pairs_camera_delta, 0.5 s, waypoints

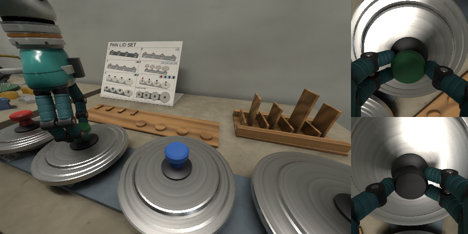R 237 89 139, 0 88 48, -30 46 -84, 31, tips 0 -24 145, 12 24 146, -12 24 147. L -202 22 265, 0 87 49, -29 -47 83, 32, tips 0 25 145, 12 -24 146, -12 -24 147. Base. Head 19 29. Camera 233, 0 -87 -48

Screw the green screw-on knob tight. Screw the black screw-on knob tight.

R: position x=+1 y=+0 z=+0 rotation rx=-0.1 ry=+53.6 rz=+29.4 grip=-15 thumb thumb_x=+0 thumb_y=+14 thumb_z=-4 index index_x=+0 index_y=-11 index_z=-3 middle middle_x=+0 middle_y=-13 middle_z=-3 | L: position x=+1 y=+0 z=-1 rotation rx=+0.0 ry=+53.2 rz=+30.3 grip=-15 thumb thumb_x=+0 thumb_y=-15 thumb_z=-5 index index_x=+0 index_y=+11 index_z=-3 middle middle_x=+0 middle_y=+11 middle_z=-4 | base forward=+0 left=+0 turn_left=+0.0 | head pan=-0.1 tilt=-0.1
